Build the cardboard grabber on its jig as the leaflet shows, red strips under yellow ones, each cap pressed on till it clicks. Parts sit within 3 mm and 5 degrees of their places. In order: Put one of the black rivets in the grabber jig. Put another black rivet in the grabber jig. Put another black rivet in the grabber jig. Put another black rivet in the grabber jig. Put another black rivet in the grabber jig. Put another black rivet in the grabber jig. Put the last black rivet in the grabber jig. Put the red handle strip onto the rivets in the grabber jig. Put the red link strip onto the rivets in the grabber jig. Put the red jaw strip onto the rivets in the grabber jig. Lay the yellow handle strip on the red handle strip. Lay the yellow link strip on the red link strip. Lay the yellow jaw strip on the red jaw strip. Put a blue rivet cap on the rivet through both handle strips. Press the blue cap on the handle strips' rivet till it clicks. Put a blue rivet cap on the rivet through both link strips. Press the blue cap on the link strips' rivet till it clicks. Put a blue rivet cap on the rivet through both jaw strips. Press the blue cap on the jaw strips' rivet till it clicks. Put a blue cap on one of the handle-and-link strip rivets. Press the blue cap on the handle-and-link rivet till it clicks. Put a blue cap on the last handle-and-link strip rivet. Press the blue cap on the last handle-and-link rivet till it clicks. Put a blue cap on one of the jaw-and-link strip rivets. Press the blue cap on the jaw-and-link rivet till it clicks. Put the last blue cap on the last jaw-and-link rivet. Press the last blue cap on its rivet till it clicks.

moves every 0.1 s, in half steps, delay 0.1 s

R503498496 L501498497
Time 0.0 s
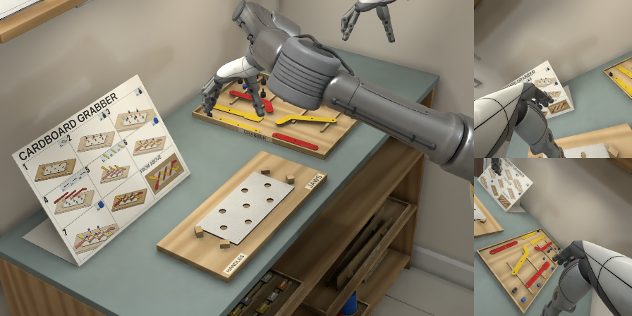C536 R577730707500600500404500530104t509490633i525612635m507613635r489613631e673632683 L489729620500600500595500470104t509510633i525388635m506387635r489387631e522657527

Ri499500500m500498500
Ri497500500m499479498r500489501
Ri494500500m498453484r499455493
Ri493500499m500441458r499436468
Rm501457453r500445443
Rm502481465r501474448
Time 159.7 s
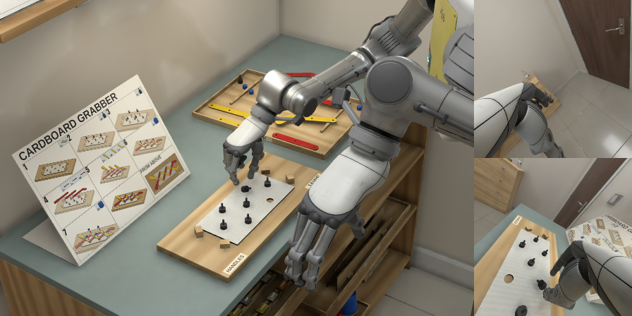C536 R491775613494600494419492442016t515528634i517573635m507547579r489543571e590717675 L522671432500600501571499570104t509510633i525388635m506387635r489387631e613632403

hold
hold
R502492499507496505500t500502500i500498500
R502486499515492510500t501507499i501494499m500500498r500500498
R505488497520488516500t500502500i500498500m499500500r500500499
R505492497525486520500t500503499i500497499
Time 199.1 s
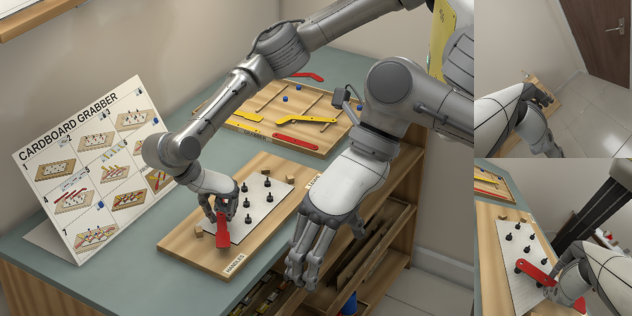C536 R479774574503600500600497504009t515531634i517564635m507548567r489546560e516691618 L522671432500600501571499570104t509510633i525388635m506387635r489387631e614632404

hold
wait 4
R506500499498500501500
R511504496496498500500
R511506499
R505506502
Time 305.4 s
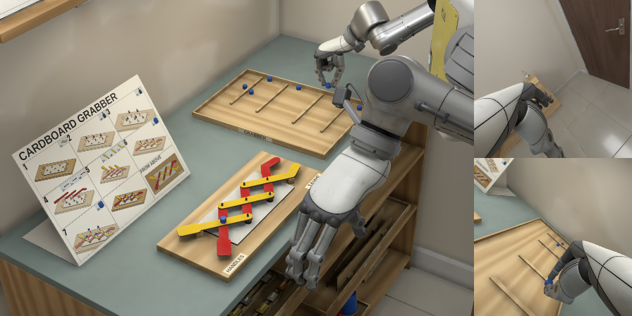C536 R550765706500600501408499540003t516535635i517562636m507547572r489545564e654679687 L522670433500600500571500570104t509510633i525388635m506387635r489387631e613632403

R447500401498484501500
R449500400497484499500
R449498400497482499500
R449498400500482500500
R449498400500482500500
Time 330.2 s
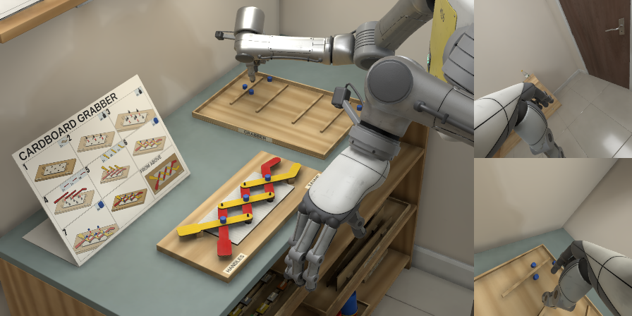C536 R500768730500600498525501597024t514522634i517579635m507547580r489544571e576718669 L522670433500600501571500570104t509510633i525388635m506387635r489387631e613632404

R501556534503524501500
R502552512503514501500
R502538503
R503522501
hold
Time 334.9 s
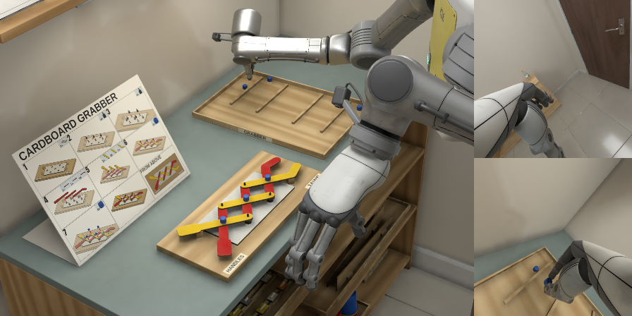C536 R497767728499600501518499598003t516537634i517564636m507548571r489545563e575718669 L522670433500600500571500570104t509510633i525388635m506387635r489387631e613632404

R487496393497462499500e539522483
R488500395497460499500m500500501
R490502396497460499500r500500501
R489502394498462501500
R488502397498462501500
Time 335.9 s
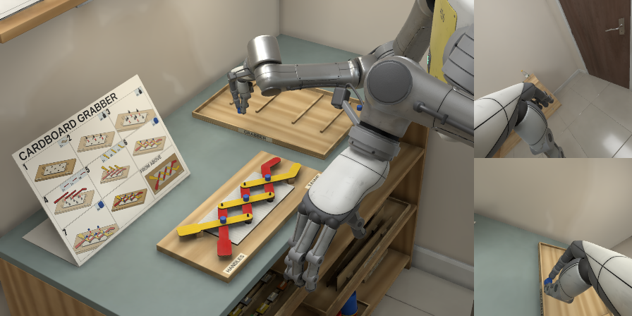C536 R490764678500600500455500589003t516537634i517564636m507548572r489545565e590727661 L522671432500600501571499570104t509510633i525388635m506387635r489387631e613632403

R488500397499462498500e498506488
R488500397498462501500
R489500398498462501500
R489500398497462499500
R488498399497460499500e481502490
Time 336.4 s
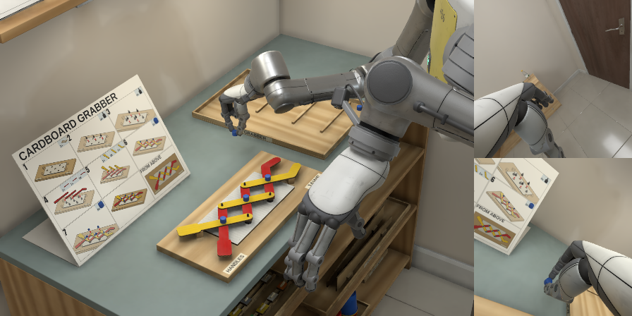C536 R487765649500600501426499567003t516537634i517564636m507548572r489545565e589729657 L522671432500600501571499570104t509510633i525388635m506387635r489387631e613632403

R488500399498462501500e479500491
R488500399498462501500
R489500398498462501500
R489498398497462499500
R489500398497462499500
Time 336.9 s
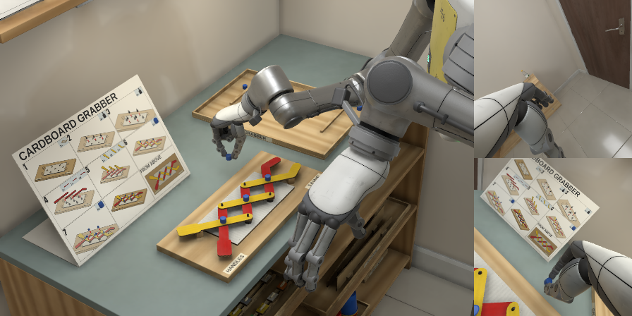C536 R483765622500600501407500538003t516537634i517564636m507548572r489545565e584730653 L522671432500600501571499570104t509510633i525388635m506387635r489387631e613632403

R487502402498462501500e461498483
R489508410498466501500e464498485
R491518425498470501500
R494530444497476499500
R499536469497486499500
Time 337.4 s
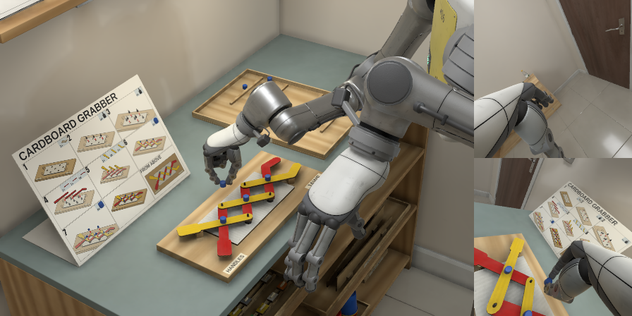C536 R479767597500600501400500507003t516537634i517564636m507548572r489545565e575730648 L522671432500600501571499570104t509510633i525388635m506387635r489387631e613632403

R501532486498494501500
R503518496
hold
hold
hold
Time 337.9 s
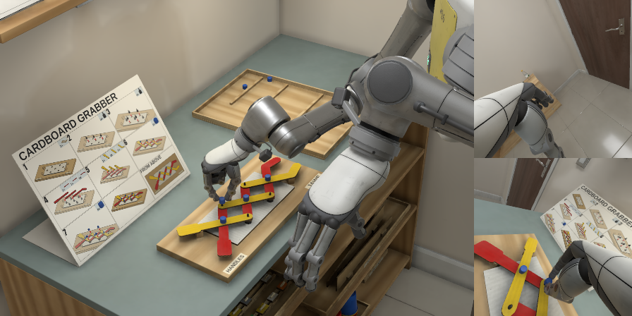C536 R479773593500600500400500500003t516537634i517564636m507548572r489545565e575731646 L522671432500600501571499570104t509510633i525388635m506387635r489387631e613632403

hold
hold
R502500503
hold
R502498503
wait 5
R504500503497500499500
R505502504496500500500
R503504505
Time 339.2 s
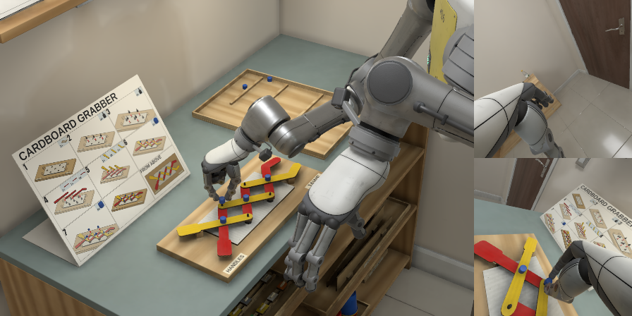C536 R479773593500600500400500500003t516537634i517564636m507548572r489545565e575731646 L522671432500600501571499570104t509510633i525388635m506387635r489387631e613632403

R502504503498500501500
R501506502
R503508501
hold
hold
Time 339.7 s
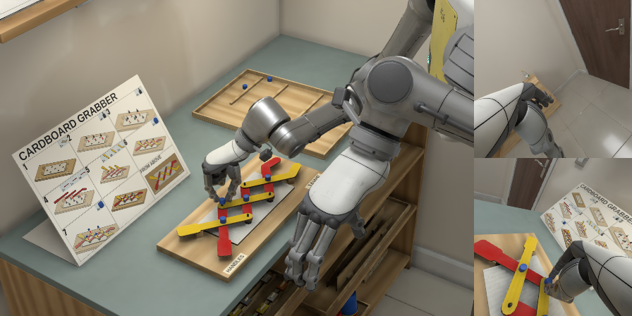C536 R479775593500600498400500500003t516537634i517564636m507548572r489545565e576731646 L522671432500600501571499570104t509510633i525388635m506387635r489387631e613632403

hold
Rt500503499i501496499
Rt500501500i500499500
R501496502t500499500i500501500
hold
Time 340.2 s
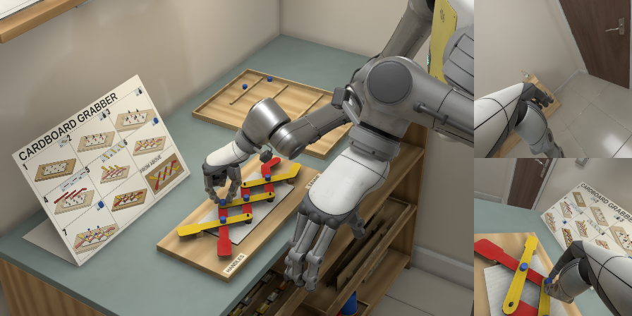C536 R479775593500600498400500500003t516537634i517564636m507548572r489545565e576731646 L522671432500600501571499570104t509510633i525388635m506387635r489387631e613632403

Rt500499500i500501500
Rt500499500i500501500
R501494502503500501500t499497500i499503500
R501488502504500500500t499495500i499505500m500500502r500499502
R493486499r500499504
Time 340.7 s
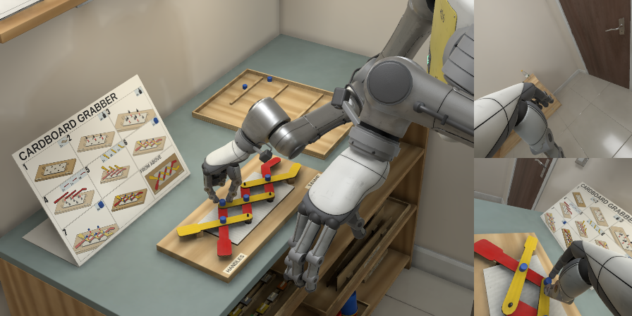C536 R479775593500600498400500500006t516535635i517566636m507548573r489545565e576731646 L522671432500600501571499570104t509510633i525388635m506387635r489387631e613632403

R484488500502500499500m499501504r500499505
R477492499m499500502
R475494500m500500502r500500503
R485500502m500500502
R495506503m500500502
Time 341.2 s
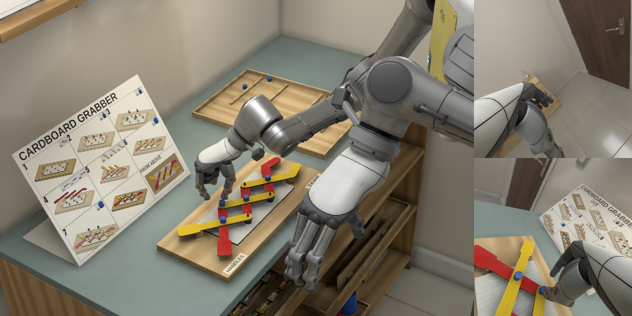C536 R474772593500600500400500500013t515531635i516571636m507548576r489544570e571730645 L522671432500600501571499570104t509510633i525388635m506387635r489387631e613632403

R501510502m500500502
R503516501m500500502
R503522501
R502526503t500501500m500499502
R502526503
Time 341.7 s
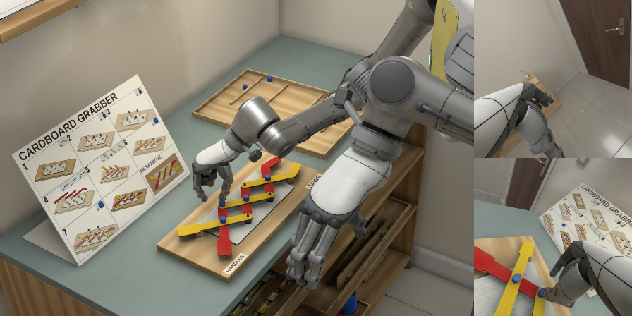C536 R474773593500600500400500500013t515530634i516571636m507548579r489544571e570730644 L523670432500600501571500570104t509510633i525388635m506387635r489387631e613632403

R502526503t500501500e505502502
hold
Rt500502500
hold
R504528503
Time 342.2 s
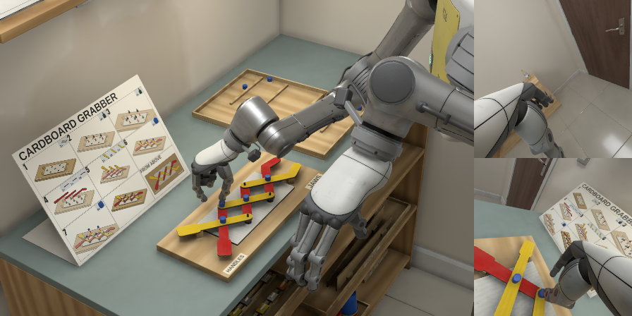C536 R473773593501600500400501500013t515529634i516571636m507547580r489544571e569729645 L523671432500600501571500570104t509510633i525388635m506387635r489387631e613632403

R504532503
hold
hold
R502532503t500502501
hold
hold
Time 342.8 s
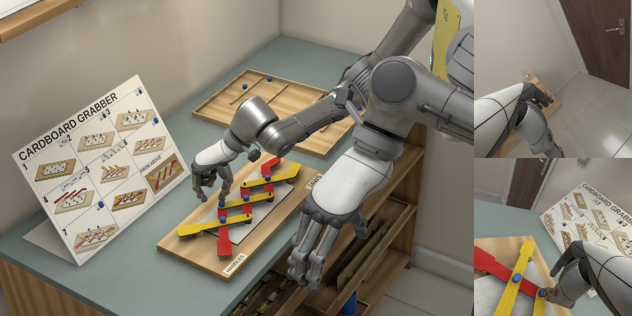C536 R473773593502600500400502500013t515530634i516571636m507547580r489544571e569729645 L523670432500600501571500570104t509510633i525388635m506387635r489387631e613632403

R504522503t500503501
R505508504
R502494503
R506480506
R522462522500506504500t500501499
R541452541499512503500t500499499
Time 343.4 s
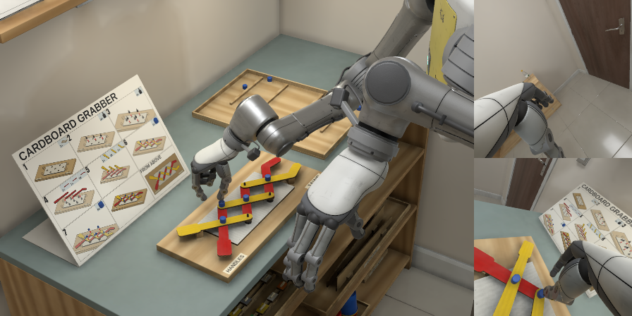C536 R473772593501600500400501500010t515532635i516571636m507547580r489544571e570729645 L521671432500600501571499570104t509510633i525388635m506387635r489387631e613632403

R560464563500518500500t500498499
R571482579500524500500e570502539
R575496586500528500500e580502538
R575500586500530500500e584500531
R575500586502530499500e585498526
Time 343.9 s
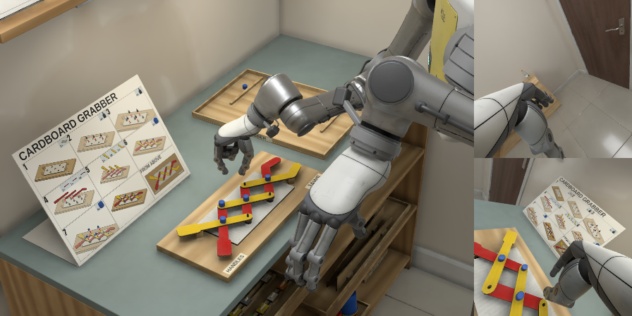C536 R488765609500600500401500517012t515531634i516571636m507547580r489544571e585730654 L522670432500600501571499570104t509510633i525388635m506387635r489387631e613632403

R577500585502530499500e584494524
R577500585502530499500
R577500585500530500500
R575500586500530500500
R575502586500530500500
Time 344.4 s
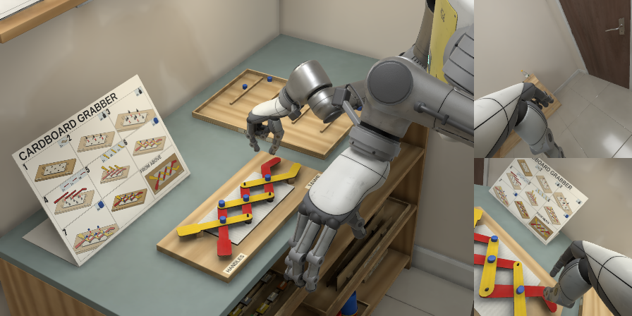C536 R507764630500600500409500542012t515531634i516571636m507547580r489544571e608728660 L522671432500600501571499570104t509510633i525388635m506387635r489387631e613632403

R574502585502530499500e580476517
R576500584502528499500
R576500584502528499500
R577500585500530500500
R574500585500530500500
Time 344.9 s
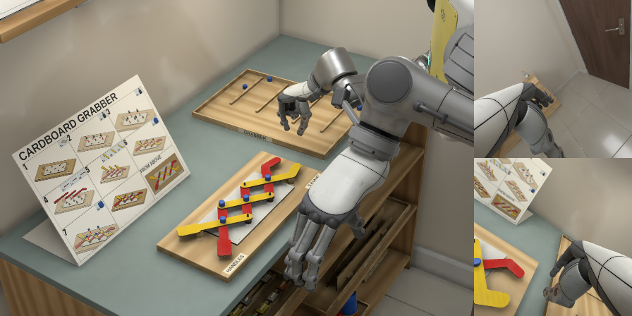C536 R526765652500600500423500564012t515531634i516571636m507547580r489544571e630722663 L522670432500600501571499570104t509510633i525388635m506387635r489387631e613632403

R574500585502530499500e569466505
R574500585502530499500
R574500585502528499500
R576502584502528499500
R576502584502530499500e554468495
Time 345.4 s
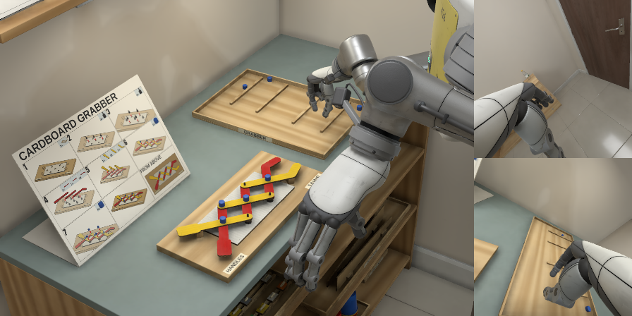C536 R545764674499600500443500582012t515531634i516571636m507547580r489544571e648713663 L522670432500600501571499570104t509510633i525388635m506387635r489387631e613632403

R574500585500530500500
R574500585500530500500
R573502583502528499500
R572506584502528499500e532478491
R565522576502528499500e522488490
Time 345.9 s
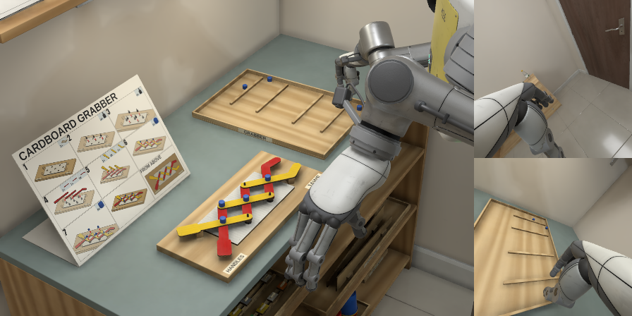C536 R564765695499600499466500594012t515531634i516571636m507547580r489544571e661705661 L522670432500600501571499570104t509510633i525388635m506387635r489387631e613632403

R556540565502526499500e509502484
R538554543502522499500e495520478
R521558525502518499500e485530476
R508552510502512499500e485530481
R504540503
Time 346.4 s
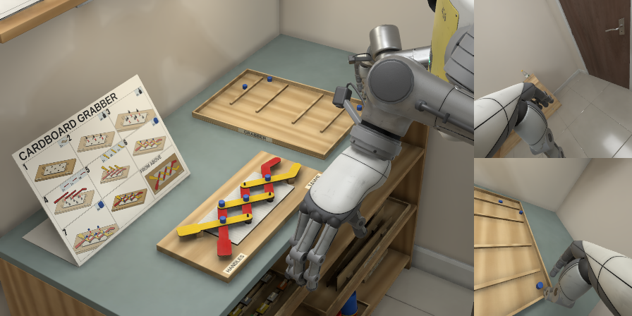C536 R577775709500600500486500599012t515531634i516571636m507547580r489544571e663707657 L522670433500600501571500570104t509510633i525388635m506387635r489387631e613632403

R502524499
R500508500
hold
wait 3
R497500499
hold
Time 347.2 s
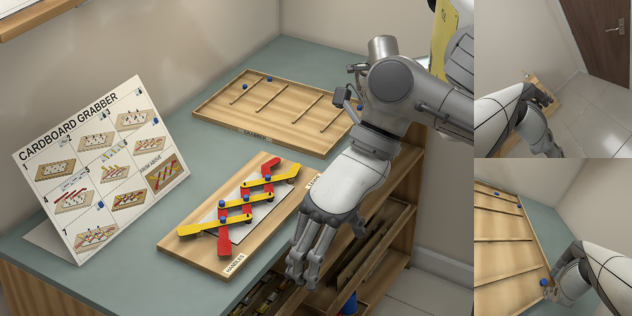C536 R577780710500600500488500599012t515531634i516571636m507547580r489544571e661710655 L522670432500600501571500570104t509510633i525388635m506387635r489387631e613632403

hold
hold
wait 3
R497510502498498501500i500498499
R491518505t500504499i501493498m500500498r500500499
R493522504t500501501i500498500m499500500r500499500
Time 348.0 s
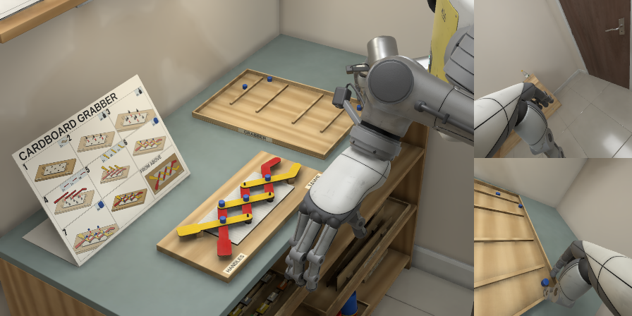C536 R576782710500600500488500599011t515531634i516570635m507547580r489544571e661710655 L522670432500600501571499570104t509510633i525388635m506387635r489387631e613632403

R497518504t500501500i500499500
R500512500t500502500i500498500m500500499r500500498
R500508500t500501500i500501500m500500501r500501500
Rt500500501
Rt500499500m500500501r500500501
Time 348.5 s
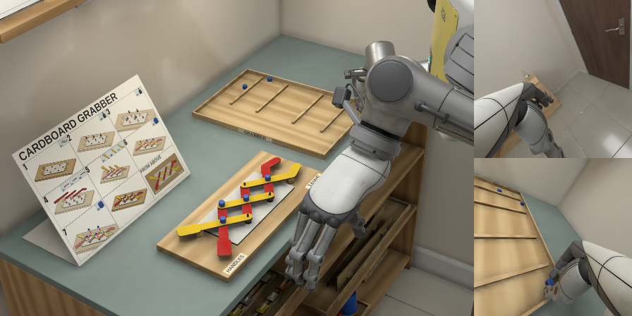C536 R576785710500600500488500599007t516534634i517567635m507547580r489544570e659712655 L522670432500600501571499570104t509510633i525388635m506387635r489387631e613632403

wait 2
Rt501504500i500497500
Ri500496500
Ri500496500
Rt500504500i500495500
Rt500501500i500499500
Rt500505498i501495498m500500499r500500499
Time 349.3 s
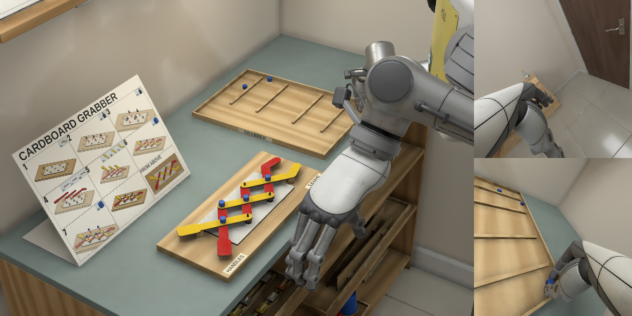C536 R576785710500600500488500599003t516536634i517565636m507547580r489544571e659712655 L522670432500600501571499570104t509510633i525388635m506387635r489387631e613632403

Rt500507497i501493497m500500496r500500497
Rt500507498
Rt500508498i501493498r500500497
Rt500508498m500500497r500500497
Rt500508498i501493498m500500497r500500497
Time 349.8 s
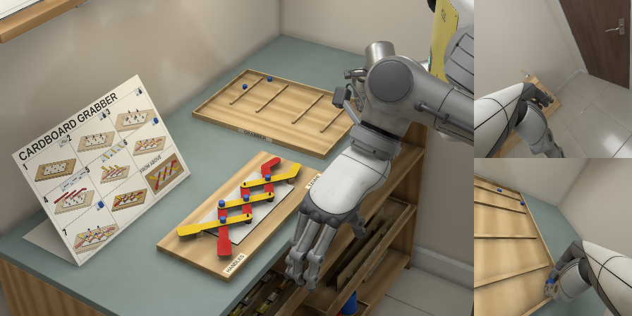C536 R576785710500600500488500599002t516537634i517564635m507547577r489544568e659712655 L522670432500600501571499570104t509510633i525388635m506387635r489387631e613632403

Rt500508498i501492498m500500497r500501497
Rt500508498m500500497r500501497
R501490502t500507498i501493498m500500497r500501497
R501470502500498500500t500506498i501494498m500500497
R500448496500492500500t500505499m500501498r500501499e520470519
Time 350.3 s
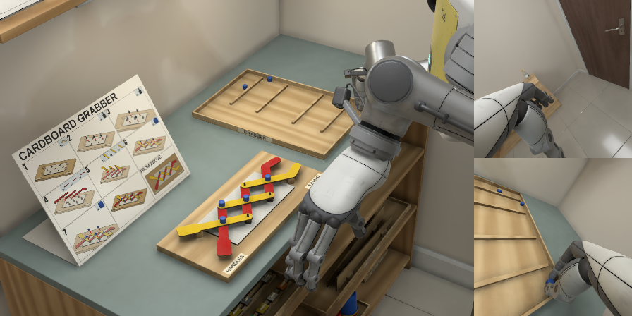C536 R576784710500600500487500599002t516537634i517564635m507547572r489545563e659712655 L522670432500600501571499570104t509510633i525388635m506387635r489387631e613632403

R495428491500482500500t500505499i501495499e530452529
R485422474500472500500t500505499r500500501e529448532
R470428450500468500500t500505499i500496499m500500501e520458528
R456450428500466500500t500505499e506478519
R446474415498464501500m500499502r500500501e493496513
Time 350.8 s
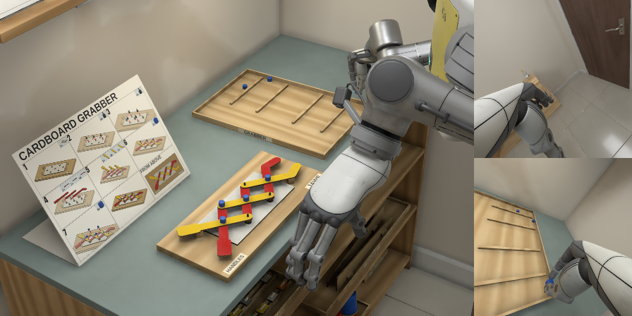C536 R571766703500600500468499595003t516537634i517564636m507548571r489545563e665702661 L522670433500600500571500570104t509510633i525388635m506387635r489387631e613632403

R442492408498464501500e483510510
R441500407498464501500r500500501e475516509
R441500407500464500500e469520510
R441500407498464501500e463520511
R441502407498464501500e458524512
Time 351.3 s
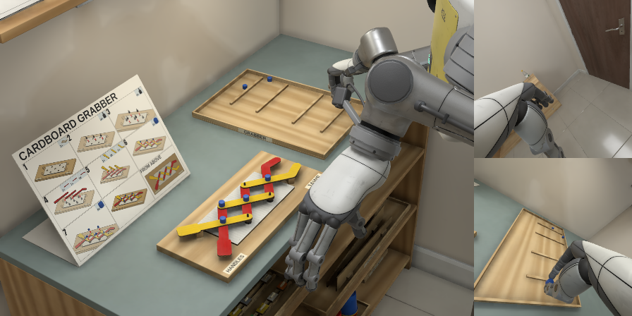C536 R556764679500600501440499580002t516537634i517564636m507547572r489545564e660704664 L522670432500600501571500570104t509510633i525388635m506387635r489387631e613632403

R441502407498464501500e453528510
R441500407497464499500e449530510
R441500407497464499500e441530510
R441500407498464501500e438532507
R440502408498464501500e432534506
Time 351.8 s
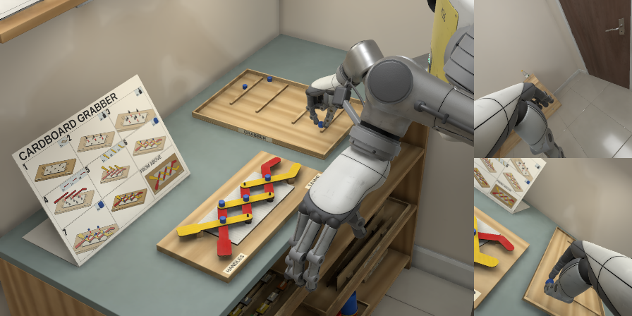C536 R541765655500600501418500557002t516537634i517564636m507547572r489545564e648711666 L522670432500600501571499570104t509510633i525388635m506387635r489387631e613632403

R440500408498464501500e427534504
R442500408498466501500e423532501
R441500407498466501500e420532496
R441500407497464499500
R441500407497464499500
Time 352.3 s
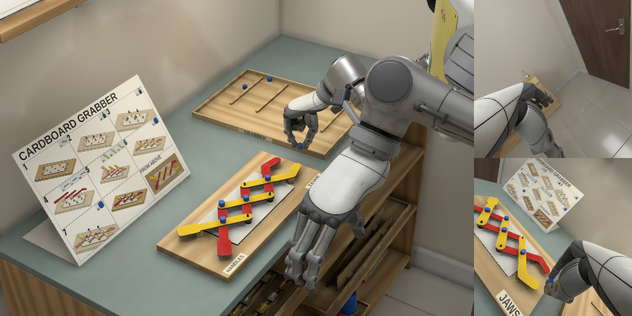C536 R525765631500600501404500529002t516537634i517564636m507547572r489545564e629720666 L522670432500600501571499570104t509510633i525388635m506387635r489387631e613632403

R441500407498464501500
R441500407498464501500
R441500407498464501500e403516485
R441500407497464499500
R441498407498464501500
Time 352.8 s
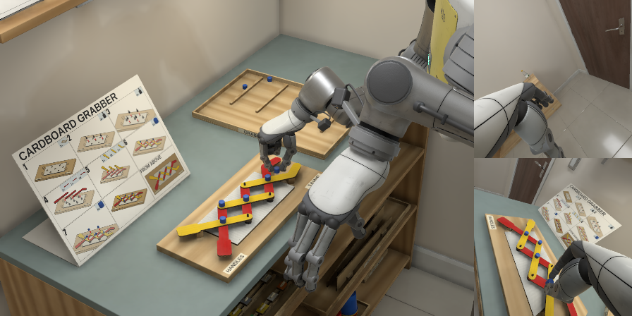C536 R512765609500600501400500501002t516537634i517564636m507547572r489545564e606727662 L522671432500600501571499570104t509510633i525388635m506387635r489387631e613632403

R443500410498464501500
R446504415498466501500
R455514427498470501500
R465526444498476501500
R477532462498484501500
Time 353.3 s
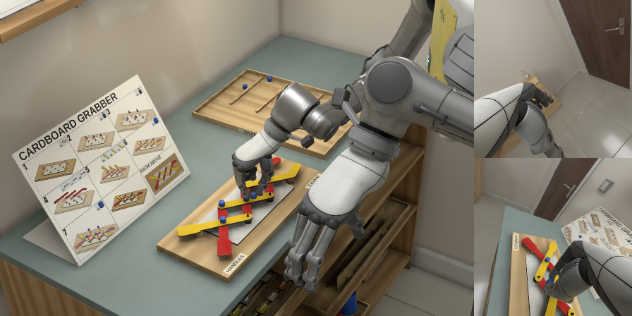C536 R497767585500600501405500469002t516537634i517564636m507547572r489545564e584728656 L522671432500600501571499570104t509510633i525388635m506387635r489387631e613632403

R487534480
R496526493498498501500
R500512500
hold
R501500502500500500500
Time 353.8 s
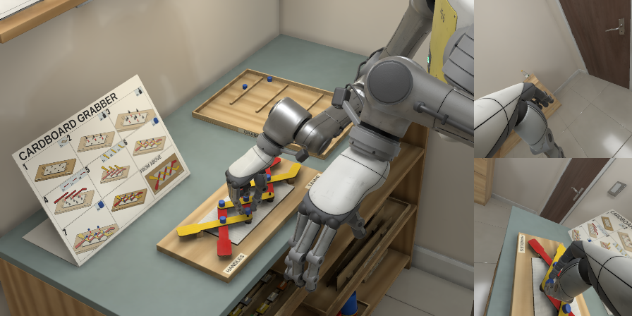C536 R494773581500600500407500464002t516537634i517564636m507547572r489545564e580729652 L522671432500600501571499570104t509510633i525388635m506387635r489387631e613632403

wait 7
R504498503
hold
R504498503
hold
hold
R504500503499500503500
R505500502500500504500
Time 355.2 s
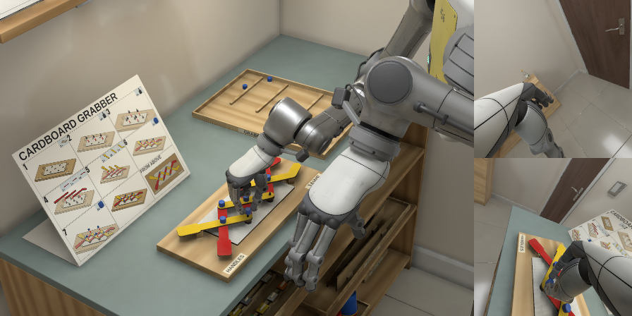C536 R494773581500600500407500464002t516537634i517564636m507547572r489545564e580729653 L522671432500600501571499570104t509510633i525388635m506387635r489387631e613632403

R505502502500500504500
R503504501
R501508502
R501508502
hold
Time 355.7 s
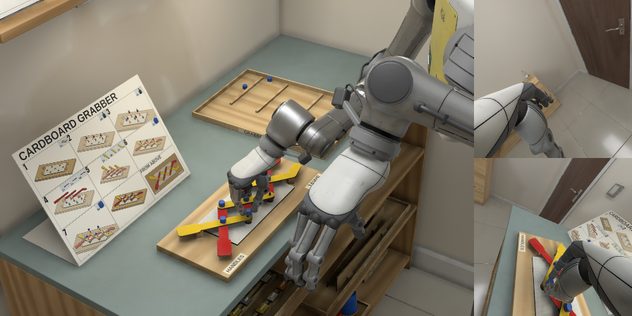C536 R494774582498600500407498464002t516537634i517564636m507547572r489545564e582730652 L522671432500600501571499570104t509510633i525388635m506387635r489387631e613632403

hold
R504500503
hold
hold
R501498502t500504499i501496499r500500501
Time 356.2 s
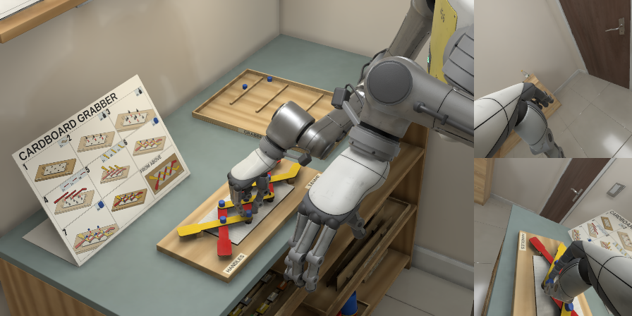C536 R494775582498600500407498464002t516537634i517564636m507547572r489545564e582730652 L522671432500600501571499570104t509510633i525388635m506387635r489387631e613632403

R501496502t500501500i500499500r500500501
Rt500499500i500501500r500500499
Rr500500499
Rt500499500i500501500
Rt500499500i500501500
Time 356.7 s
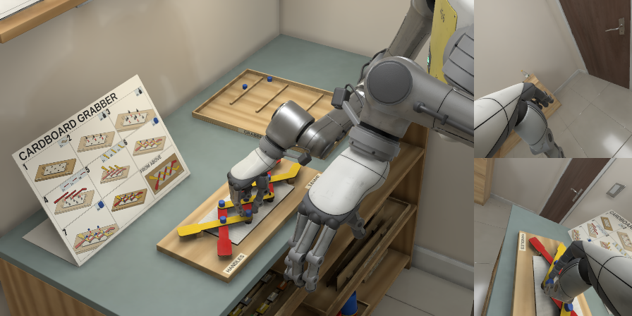C536 R494775582498600500407498464004t516536635i517565636m507547572r489545564e582730652 L522671432500600501571499570104t509510633i525388635m506387635r489387631e613632403

R501492502499500498500t500497500i500503500
R498488501498500497500t499495500i499505500m500500502r500499502
R491484500498500497500m500499504r500499505
R483486498m500500506r500499505
R477490496r500499505e470492499
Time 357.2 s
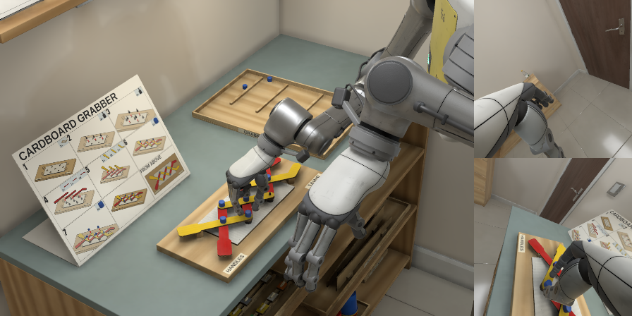C536 R494773582500600499407499464011t515532635i516570636m507547574r489544566e580729653 L522671432500600501571499570104t509510633i525388635m506387635r489387631e613632403

R477496496
R486500499m499500502
R496506500500500500500r500500501
R501512502
R503518501
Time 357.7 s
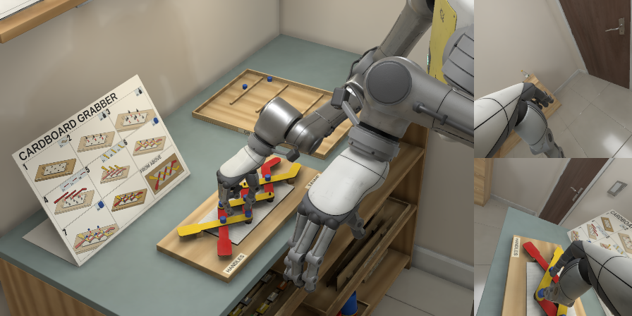C536 R489773581500600499407500464012t515531635i516571636m507547579r489543571e575728652 L522671432500600501571499570104t509510633i525388635m506387635r489387631e613632403

R504526503
R502530503
R502530503
hold
R502530503
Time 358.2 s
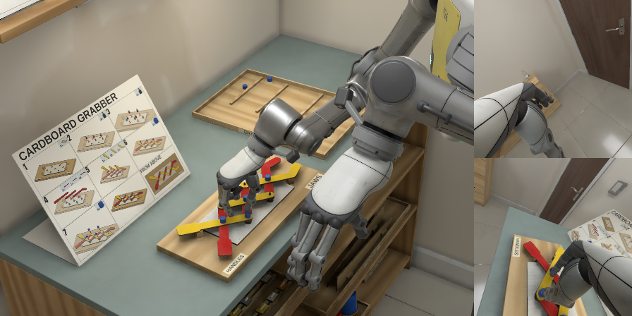C536 R489773580500600500407500464012t515530634i516571636m506547580r489543571e575728651 L523670432500600501571500570104t509510633i525388635m506387635r489387631e613632403

hold
R502528503
R503518505t500501500
R503508505
R502494503
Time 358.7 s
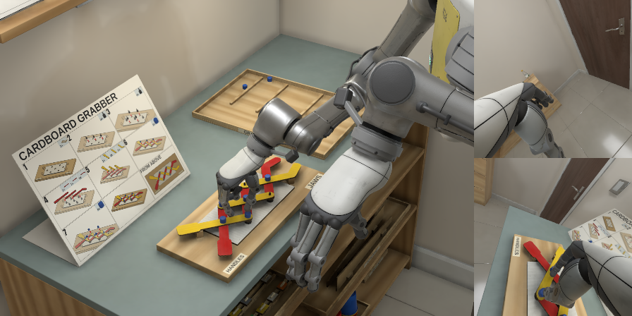C536 R489773580501600500407501464012t515531634i516571636m506547580r489543571e574728651 L522671432500600501571499570104t509510633i525388635m506387635r489387631e613632403

R504478507
R507460528499504503500
R512452555501508502500
R516464583501512502500
R517482600500516500500
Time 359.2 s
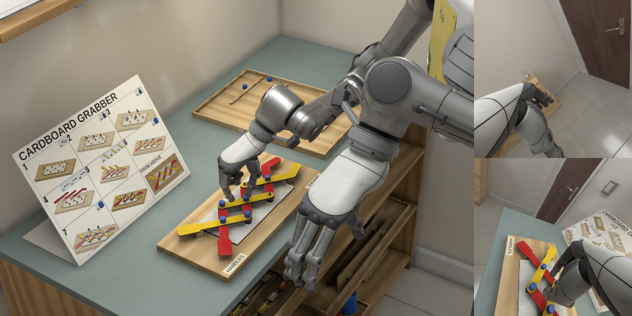C536 R490766588500600500406500467012t515531634i516571636m506547580r489543571e576727656 L522671432500600501571499570104t509510633i525388635m506387635r489387631e613632403

R515496610500520500500
R516500612500520500500i501500499e553472558
R516500612500520500500
R516498612500520500500
R516500612500520500500i499500500
